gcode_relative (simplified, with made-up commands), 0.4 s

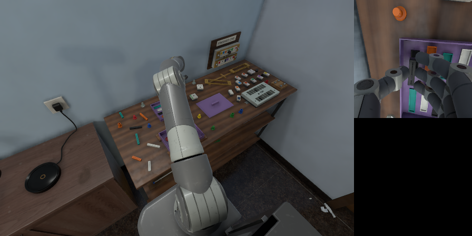R 746 -347 61, 15 -1 -99, -99 5 -15, 8, tips 0 -18 175, 30 13 178, 0 13 178, -30 13 178. Base. Camera 5 114 843, 54 -36 -76, -55 -83 0

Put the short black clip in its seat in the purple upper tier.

G91 G1 X-0.9 Y-2.1 Z-14.8 A0.3 B0.4 C1.5 S0.0
